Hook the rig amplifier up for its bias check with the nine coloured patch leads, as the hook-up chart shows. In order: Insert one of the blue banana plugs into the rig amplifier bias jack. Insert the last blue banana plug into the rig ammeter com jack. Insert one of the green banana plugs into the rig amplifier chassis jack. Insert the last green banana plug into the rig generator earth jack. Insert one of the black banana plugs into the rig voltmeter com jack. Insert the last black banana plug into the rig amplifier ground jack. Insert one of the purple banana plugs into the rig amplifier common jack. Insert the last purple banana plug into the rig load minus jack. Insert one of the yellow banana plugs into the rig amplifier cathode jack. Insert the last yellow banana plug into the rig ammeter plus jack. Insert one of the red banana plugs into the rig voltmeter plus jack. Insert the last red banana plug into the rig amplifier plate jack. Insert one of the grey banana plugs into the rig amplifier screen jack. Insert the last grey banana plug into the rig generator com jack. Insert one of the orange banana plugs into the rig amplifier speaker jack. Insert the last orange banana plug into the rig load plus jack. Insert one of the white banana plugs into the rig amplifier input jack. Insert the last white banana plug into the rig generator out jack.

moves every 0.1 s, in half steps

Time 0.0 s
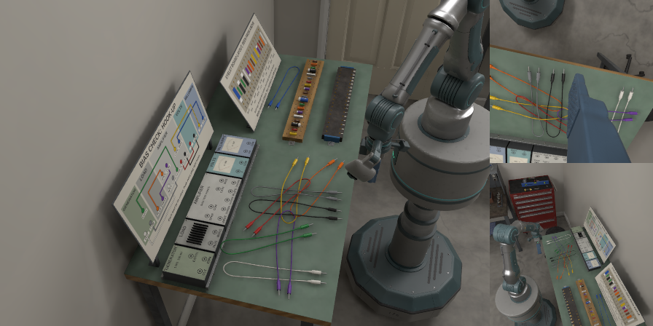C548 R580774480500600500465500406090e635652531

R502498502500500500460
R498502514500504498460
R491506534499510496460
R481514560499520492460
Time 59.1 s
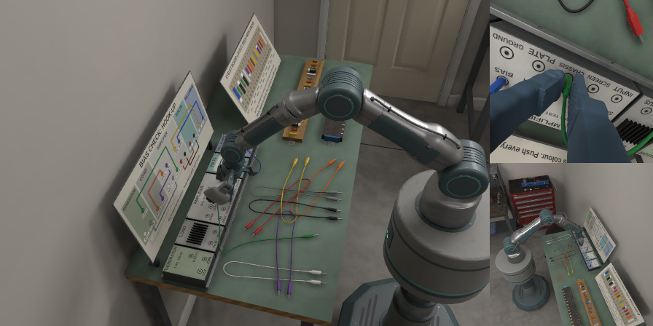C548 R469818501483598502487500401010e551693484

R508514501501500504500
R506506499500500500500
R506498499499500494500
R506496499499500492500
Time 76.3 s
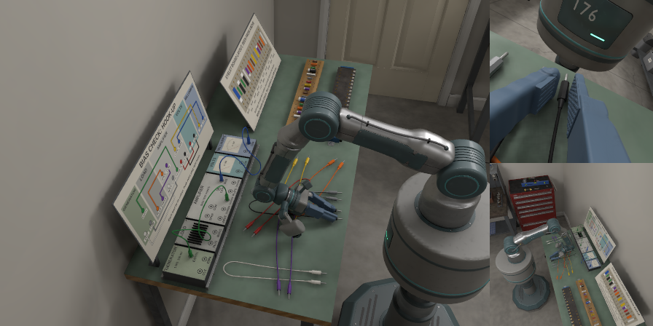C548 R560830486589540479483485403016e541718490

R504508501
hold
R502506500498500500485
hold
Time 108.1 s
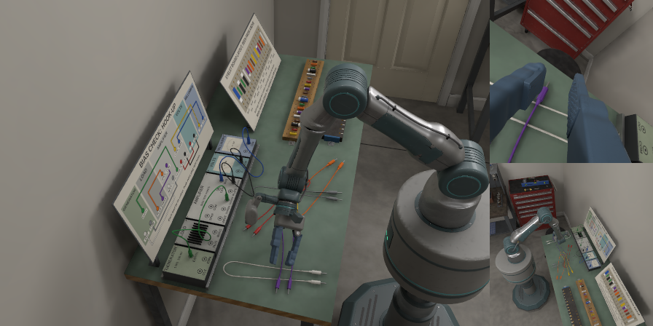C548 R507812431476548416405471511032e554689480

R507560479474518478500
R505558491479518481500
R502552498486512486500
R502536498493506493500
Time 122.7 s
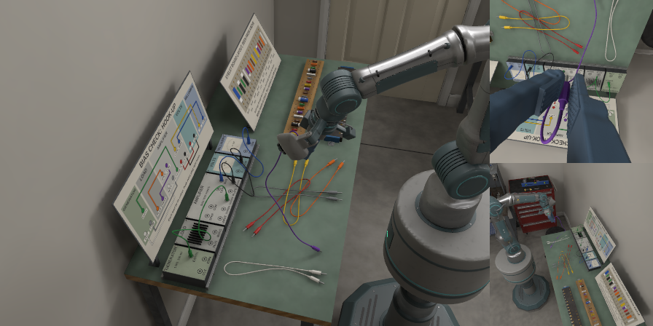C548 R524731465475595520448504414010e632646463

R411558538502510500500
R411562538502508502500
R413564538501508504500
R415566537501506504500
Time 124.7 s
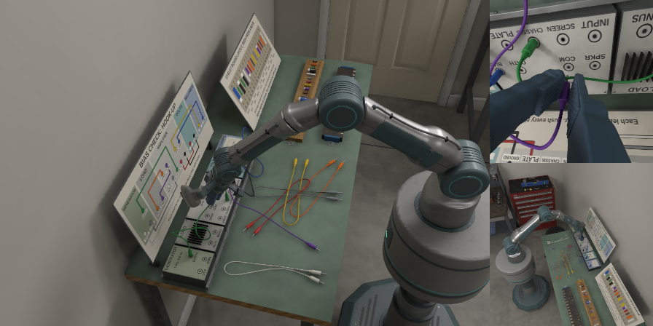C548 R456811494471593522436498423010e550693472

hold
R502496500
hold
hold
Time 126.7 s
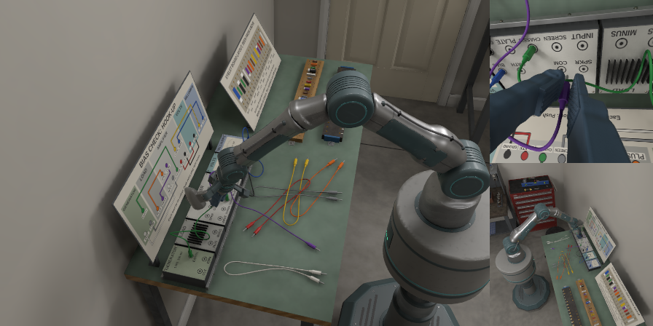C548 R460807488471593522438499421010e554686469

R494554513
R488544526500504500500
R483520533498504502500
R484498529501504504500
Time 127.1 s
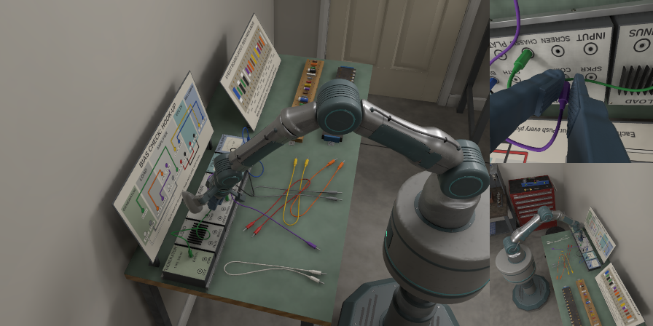C548 R457815492472594522437499423010e549694471

R491488520501502504500
hold
hold
hold
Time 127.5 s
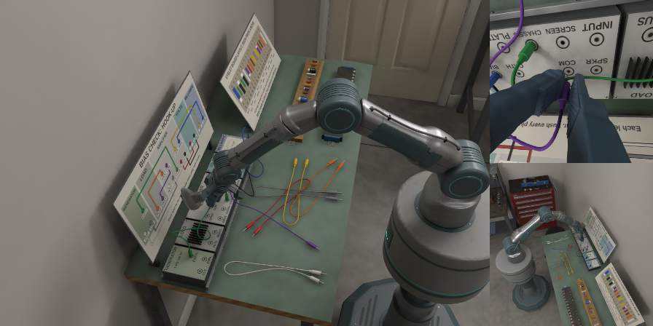C548 R456814494471593522436499423010e549694472

hold
R499478504
R495460509
R490446516500500502500
R487446522
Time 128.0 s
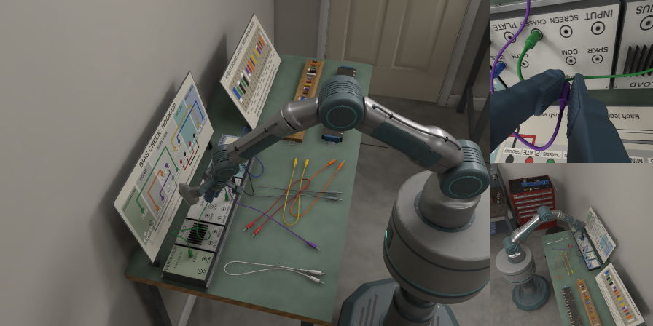C548 R455808495471593522436499423010e551692473

R484452525500500502500
R485460523
R492478513
R499488504
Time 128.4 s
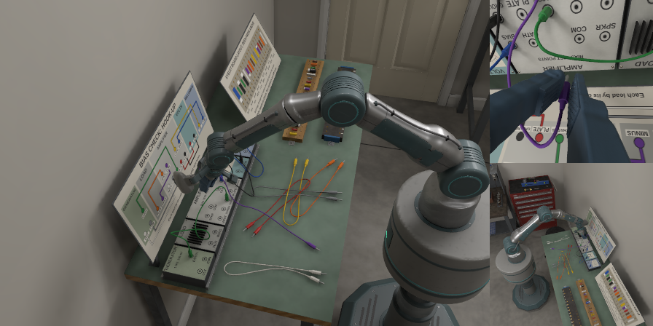C548 R451801499470593522436498423010e552690475

hold
hold
hold
hold
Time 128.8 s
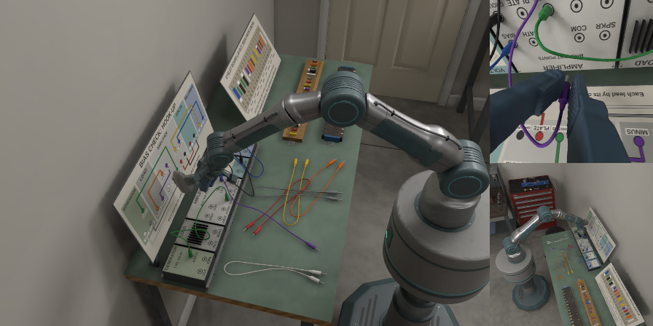C548 R451801499470593523436498423010e552690475

R502498502
hold
R502500502
R502512502500502502500
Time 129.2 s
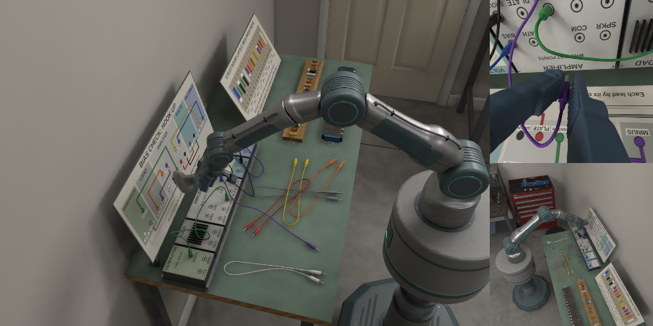C548 R451801499470593523436498423010e552690475

R502530502
R502546500502502502500
R504552497
R510548488
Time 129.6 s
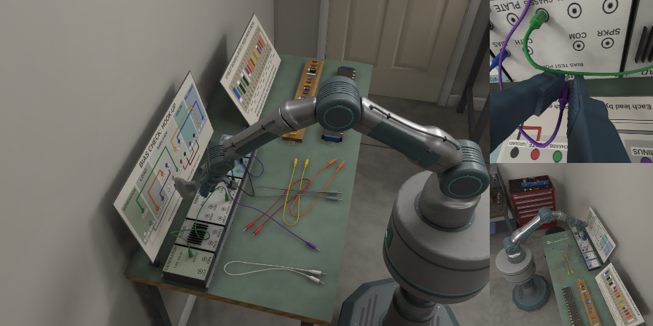C548 R451809499470592524435499424010e549695475

R521536481
R526518474500498500500
R527502476
R518496483
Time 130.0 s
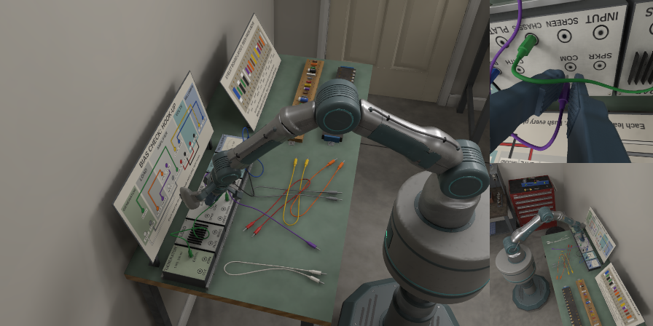C548 R455814495470592524436499423010e549694472

hold
hold
hold
R504496501498500500500
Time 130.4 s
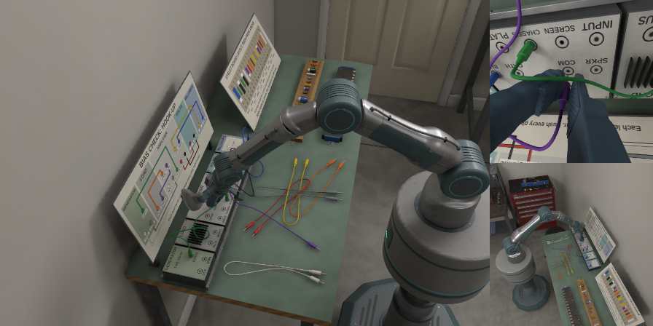C548 R456814494470592524436499423010e549694472

hold
hold
hold
R502502500
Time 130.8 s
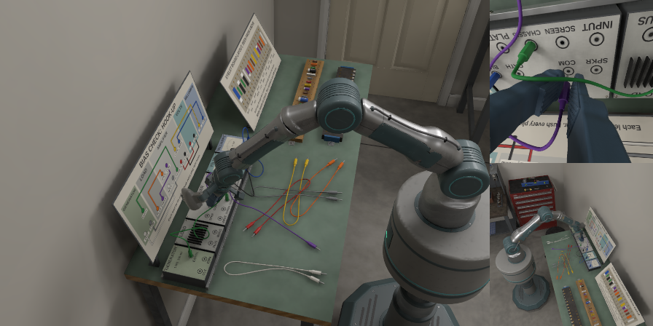C548 R456814494470593523436498423010e549693472

R502506500
R502508500
R502510502
R502512502
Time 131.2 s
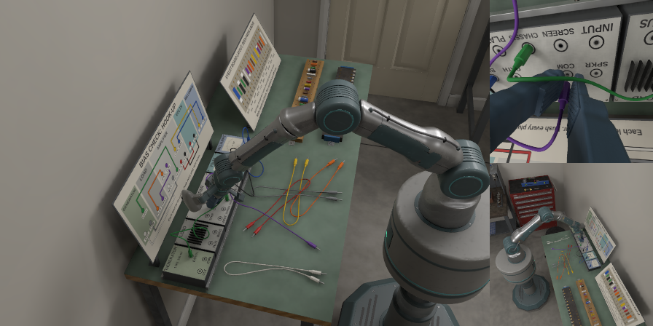C548 R456817494470593523436498423010e549695472

R502516502
R502518502
R502522502500500500500
R501526504495500495500
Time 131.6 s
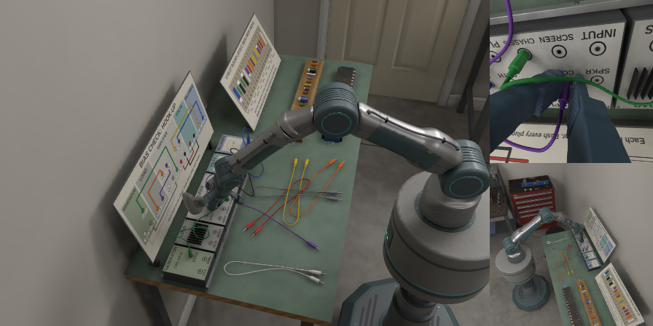C548 R456820494470593523436499423010e547697472

R502524502490500489500
R502524502
R504518499495500495500
R506508499
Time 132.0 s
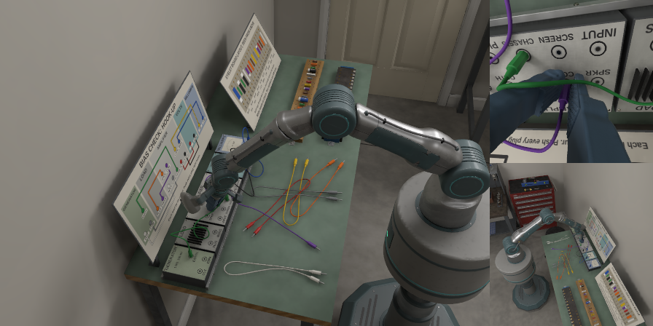C548 R456821494474595520436498423010e546699474

R506498497
R508496497
hold
R506496499
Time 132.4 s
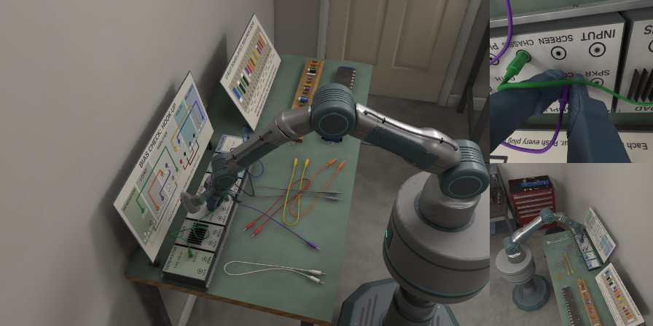C548 R456821494475595519436498423010e546699474

hold
hold
R504496499500500500510
R504496499500500500505
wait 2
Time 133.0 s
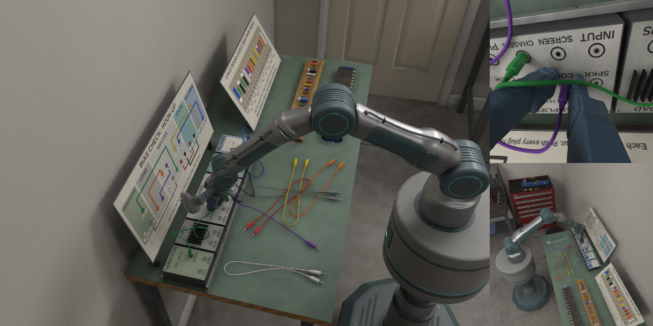C548 R456820494475595519436498423015e546698474

R503494504497500496500
R499492504492500489500
R497488505487500482500
R497488505485500480500
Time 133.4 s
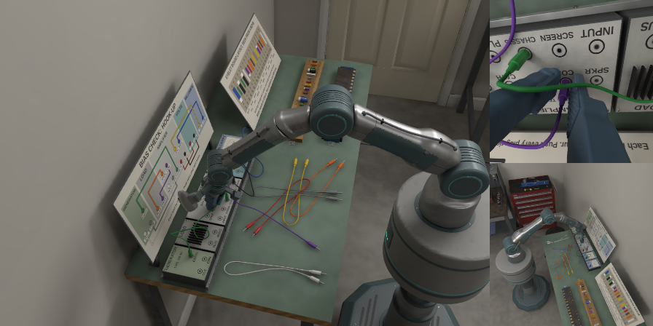C548 R455819494482597515436500423015e545701475

R499488504487500482500
R498490502490500487500
R500492502493500491500
R503494504
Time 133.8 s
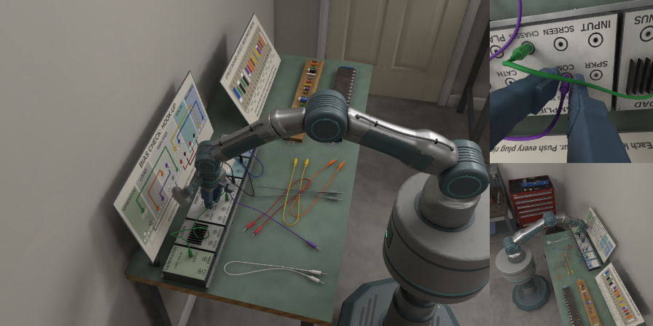C548 R455818495492599507436500423015e543707478

R505496503
hold
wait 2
R504498501500500500485
hold
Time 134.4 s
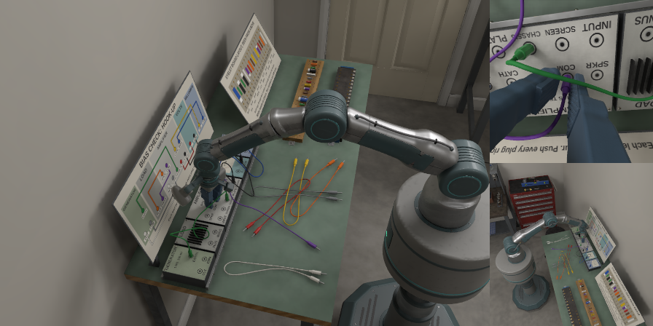C548 R455818495492599507436500423015e543707478

hold
hold
hold
hold
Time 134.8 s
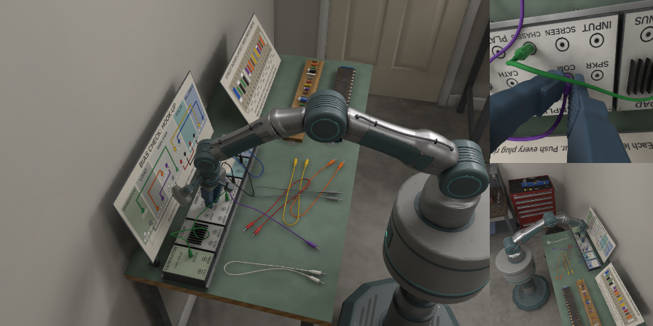C548 R455818495492599507436500423008e543707478

R502500502
R502504502
R502508502
R502516502500500502500
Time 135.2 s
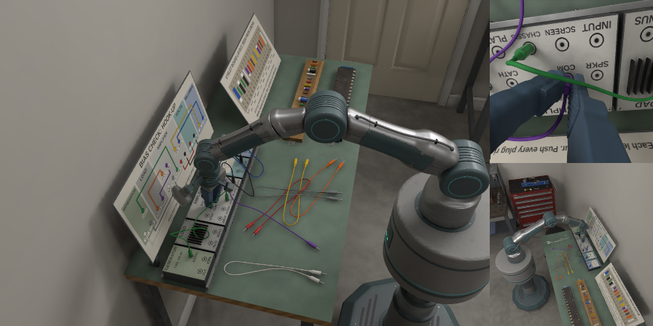C548 R455818495492599507436500423008e543707478

R502520502
R504520501
R504514501
R504506501
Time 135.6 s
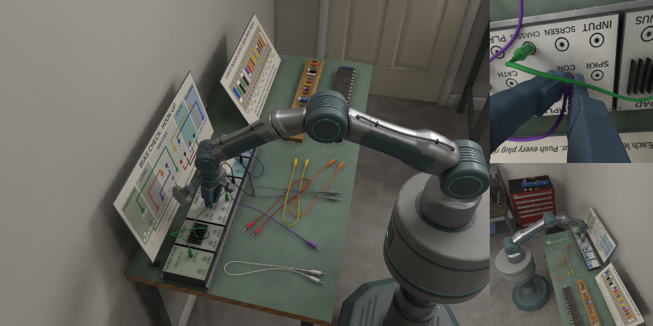C548 R455818495491599507436500423008e543707478

R504500501
hold
hold
R504500501502500500510
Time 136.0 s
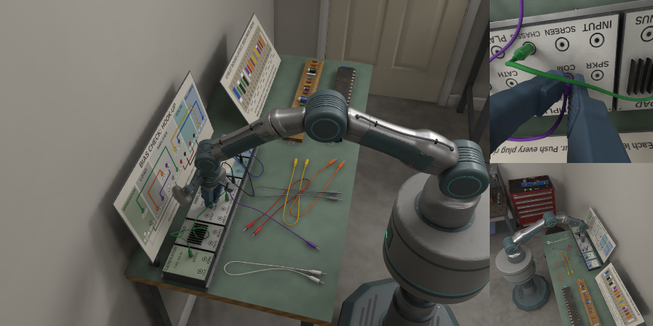C548 R455818495491599507436500423008e543707478

R504500501502500500507
hold
hold
R504498499
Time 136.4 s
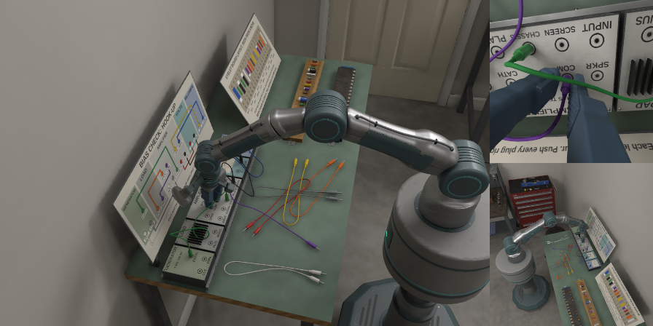C548 R455818495491599508436500423015e543707478

R508480497
R511456492
R518426485498500500500
R527408476496498499509
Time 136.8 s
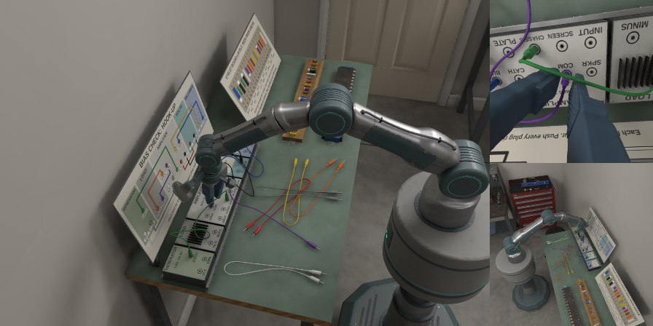C548 R456811493491599507436500423015e546701477

R538402470493496495500
R549408466489494492500
R573434460485492484500
R595464457482492476500
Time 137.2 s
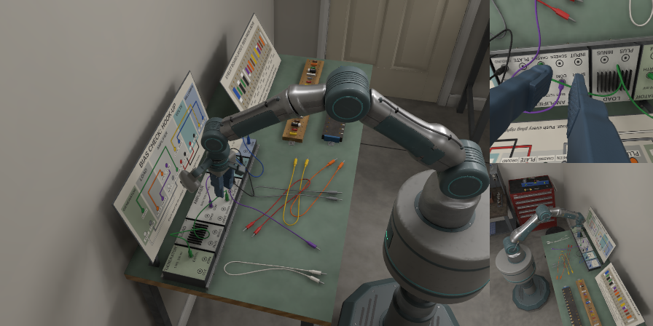C548 R469793485498600499440498420024e554687475

R605494458479492471500
R605512462477492467500
R606522464476494465500
R604524464477494467500
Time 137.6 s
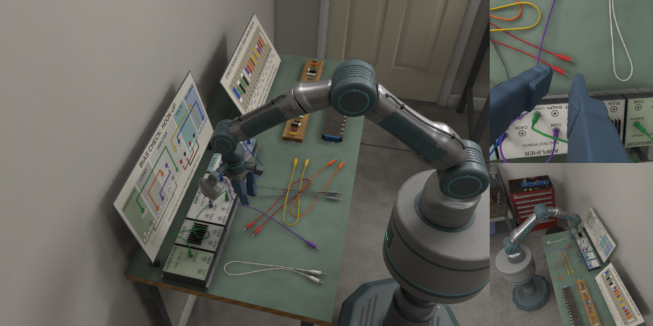C548 R489795477520597485443499418024e557683475

R600522466475496467500
R598522467475496467500
R594522469473496468500
R592522468473498470500
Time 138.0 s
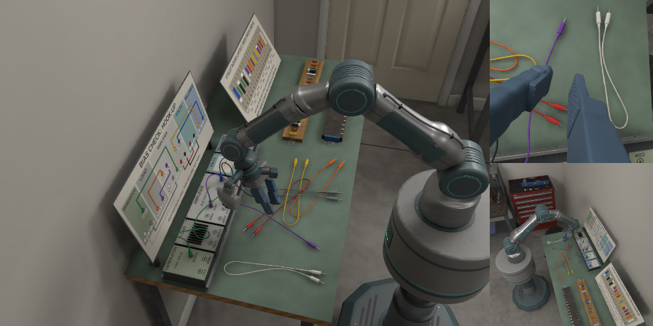C548 R508800471540587470445496416024e557684477

R590520470473500470500
R588520470473500470508
R583522473473500470500
R579526474473502470500
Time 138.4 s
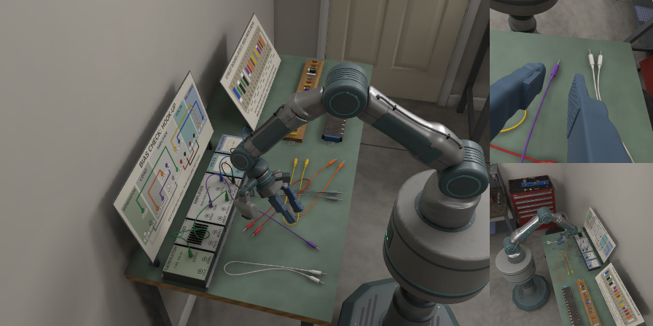C548 R525805465556570456444492418032e554689480

R571534475473504472500
R561544478471506472500
R544562485472506474500
R527574492472508478500
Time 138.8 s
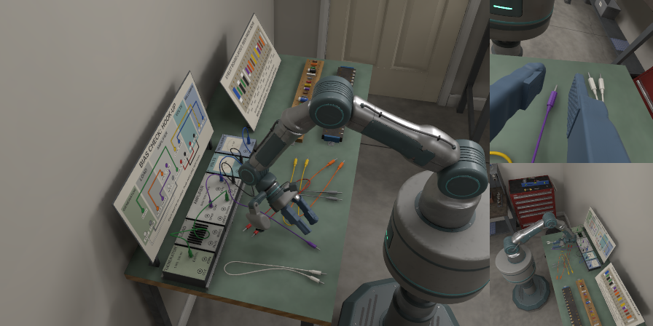C548 R536815461565549442439488422032e547702485

R514570496479506485500
R510554498489504492500
R506530497495502497500
hold
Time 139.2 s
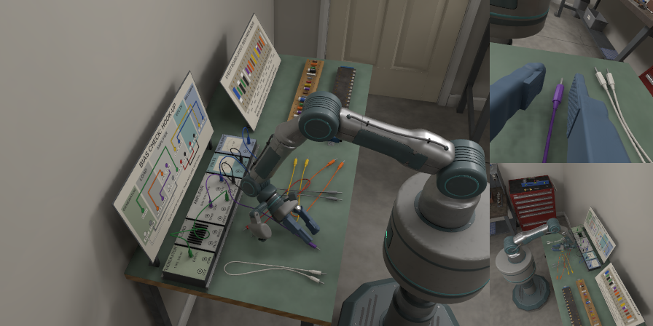C548 R537825460566540436436486425032e541717489

hold
hold
R506506499500500502487
R508514497500502502486
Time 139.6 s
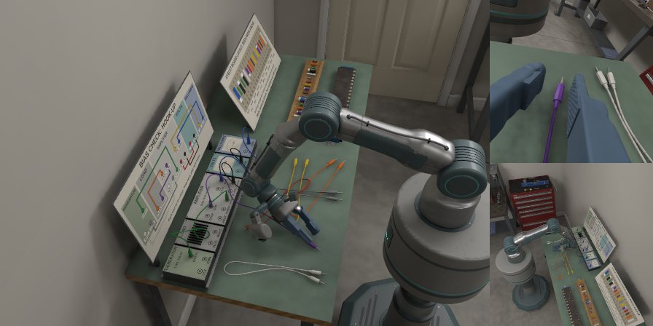C548 R537826460566541436436485425027e541717489

R509518495
R507518495
R506516497
R506510501500500500497
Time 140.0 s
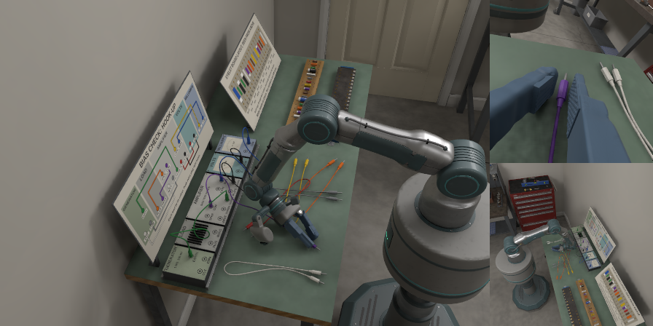C548 R538830460565541436435485425015e541720490

R504506501
R504506501
hold
R502504500500500500485
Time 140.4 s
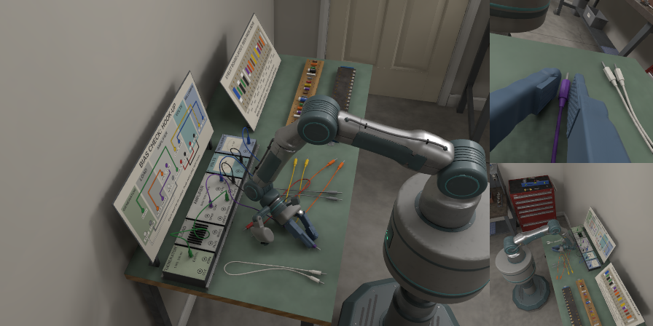C548 R539831460565540436435486425012e540721490

hold
hold
hold
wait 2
R498484498505498503500
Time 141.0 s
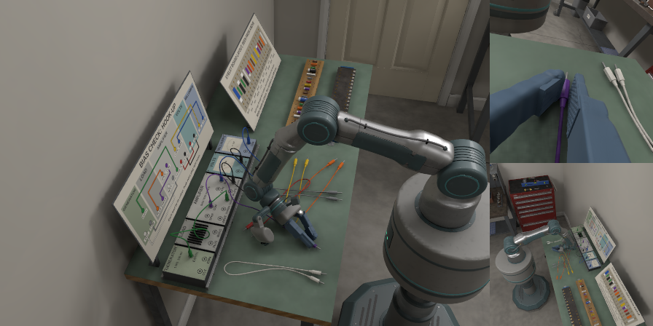C548 R539831460566540436435485425010e540721490

R495464497507496507500
R495442497514492512500
R495434497521488517500
R489432496526486522500
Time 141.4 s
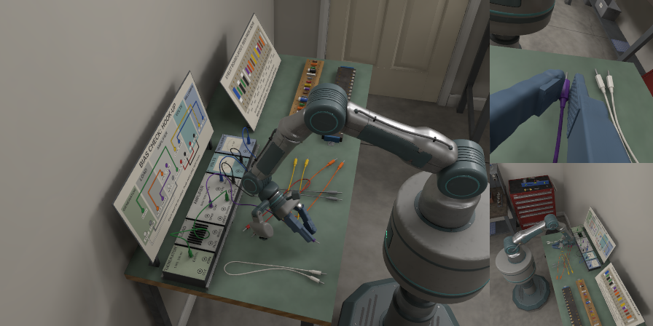C548 R537820460565553445441488420010e544707485

R481436497528488524500
R474444500526488526500
R466450501524488527500
R460458502522490527500
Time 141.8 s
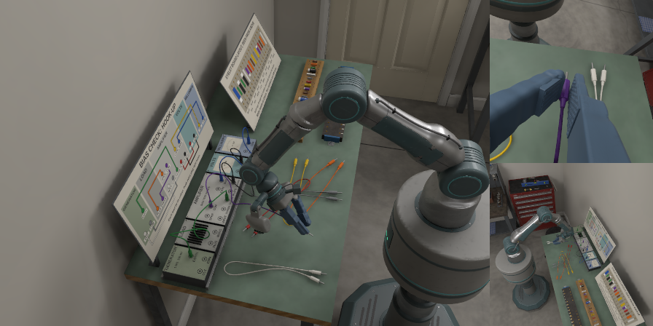C548 R531809459557573462450494414010e553689477

R454464503523490529500
R450472506523492531500
R446476504523492531500
R442480505521494531500
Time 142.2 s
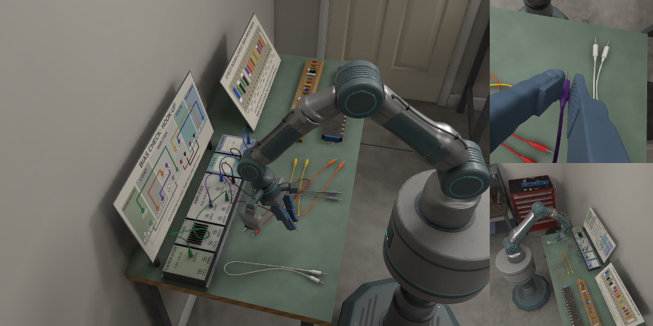C548 R520804460542588477456498410010e559680471

R438480505521494531500
R436480508519494533500
R434478508519494533500
R432480508519496533500
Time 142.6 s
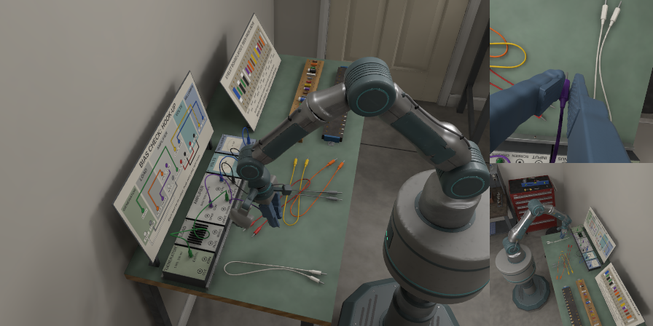C548 R509801461525596489459500409010e564675466

R429480509518496536500
R427480509516496536500
R425478512516496536500
R421478512514498536500
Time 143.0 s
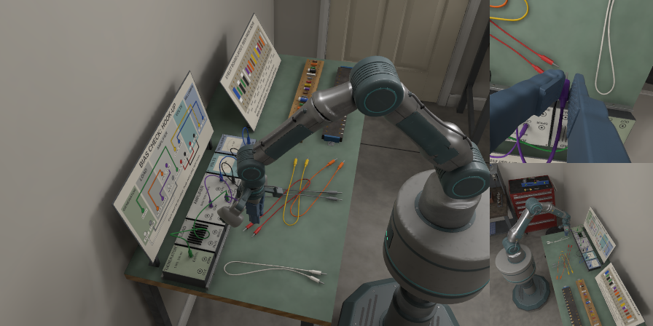C548 R491797463499600502462502408010e567672463

R417480513512498539500
R415480515510498539500
R413484515510498539500
R409504516508498537500
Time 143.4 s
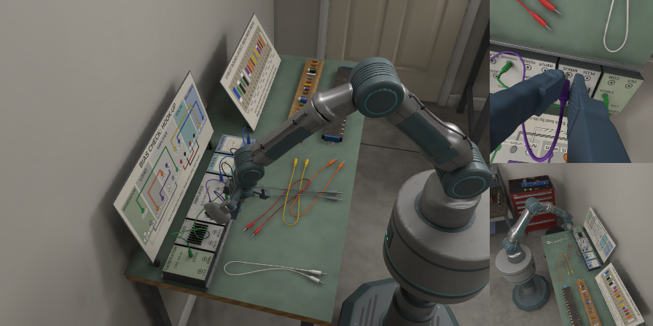C548 R473794466473596509463498407010e566672462

R411530516505496534500
R435562514504496526500
R465582511500496516500
R487578508
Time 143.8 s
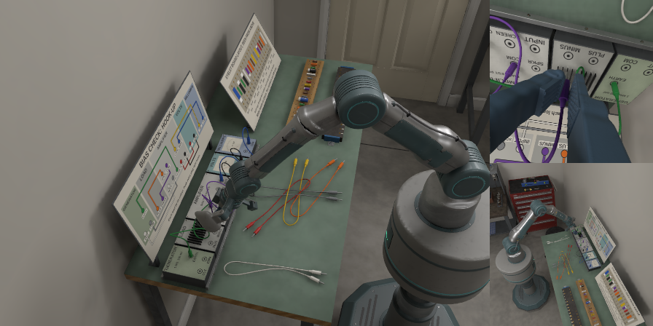C548 R461807468459591509466494406010e558681463

R497558507
R501530504
hold
hold
R504498501
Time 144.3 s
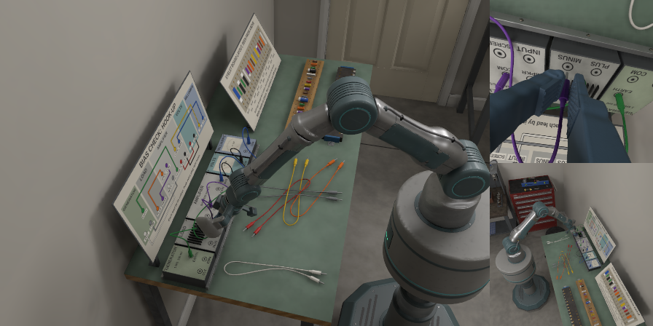C548 R461813468459591509466494406010e554686463

hold
R502502502
R502504502502500502500
R504508501
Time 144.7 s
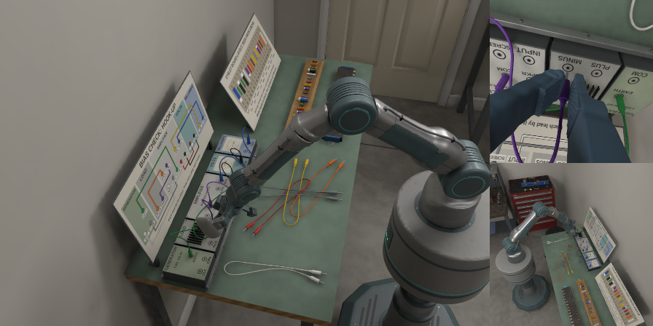C548 R461814468458590510466494406010e554686463

R504510499
R504512501
R502514502
R502518502
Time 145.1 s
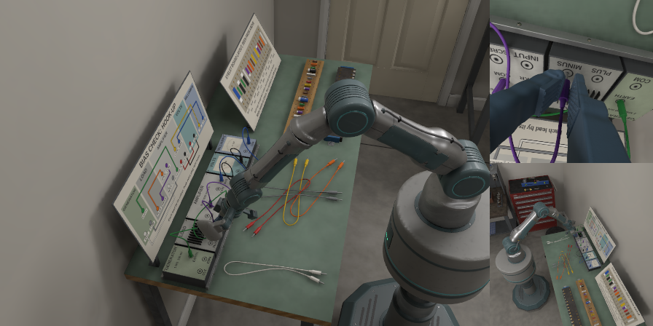C548 R461816468458590510466495406010e553688463

R502520500
R502524500
R500524502
R502524502
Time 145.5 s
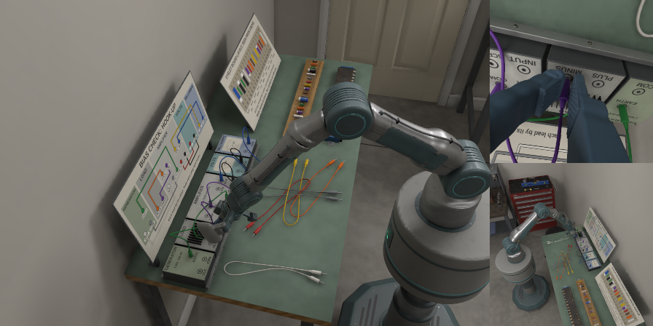C548 R460819468457590511466495406010e551690463

R502524502
R506518499
R508506499
R508502499
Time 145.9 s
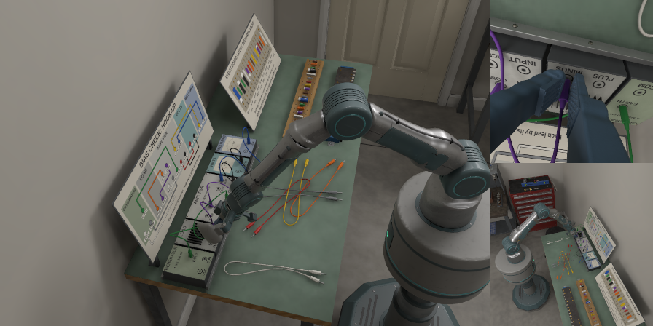C548 R460819468457590511466495406009e551690463

R508500499
hold
hold
hold
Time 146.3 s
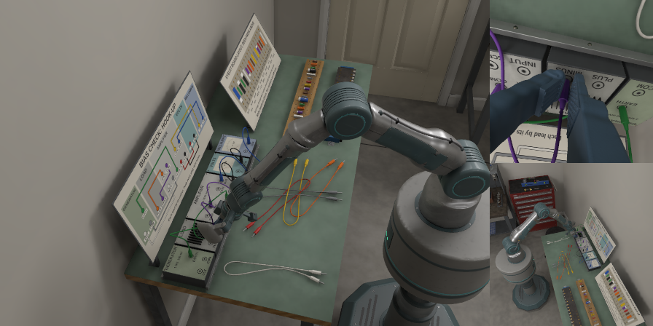C548 R461819468458590510466495406009e552689463

R504500499500500500510
R504500499500500500506
hold
hold
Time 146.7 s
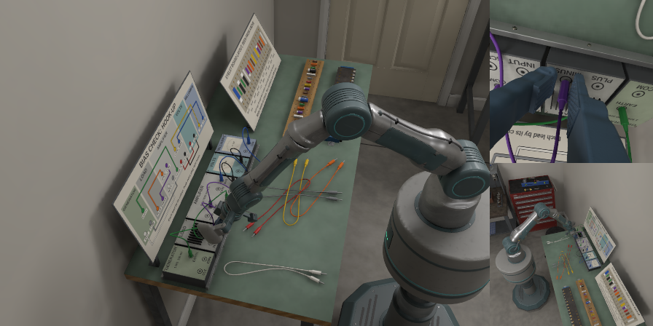C548 R461820468458590511466495406016e551690463

R503496506499500492500
R501492506497500478500
R498488502493500467500
R498486500490500461500
